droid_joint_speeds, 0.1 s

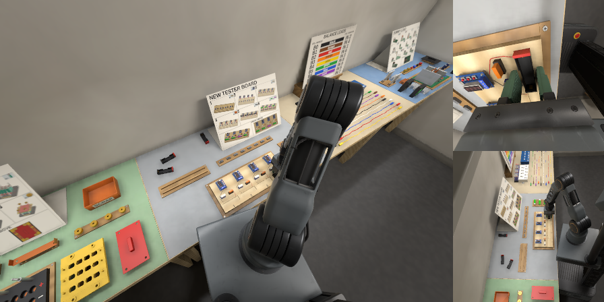R joints 42 33 129 0 18 37, 315 -226 36, 0 0 -100, -98 -21 0, 30. Torso joints 526. Base. Head -19 53. Camera 10 142 746, 57 -20 -80, -32 -95 0

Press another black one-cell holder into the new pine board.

[0.00, -0.32, 0.07, 0.00, 0.26, -0.01, 0.68, 0.000, 0.000, 0.000, 0.00, 0.00, 0.00]
